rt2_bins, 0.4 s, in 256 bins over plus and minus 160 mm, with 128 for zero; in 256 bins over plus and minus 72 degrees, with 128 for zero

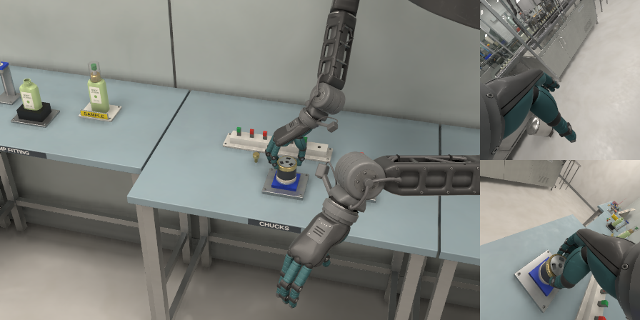R 183 -348 86, 0 0 -100, 82 -57 0, 50, tips 15 13 124, 21 78 126, 4 78 125, -12 71 121. L 599 95 292, 0 0 -100, -100 0 0, 96, tips 15 12 123, 21 -106 124, 4 -106 125, -13 -107 122. Base. Camera 1210 593 1171, -53 -59 -61, -74 67 0

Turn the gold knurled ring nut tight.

0 127 127 128 128 128 74 160 128 128 128 128 128 128 128 128 128 128 128 128 128 128 128 128 128 128 0 128 128 128 128 128 128 128 128 128 128 128 128 128 128 128
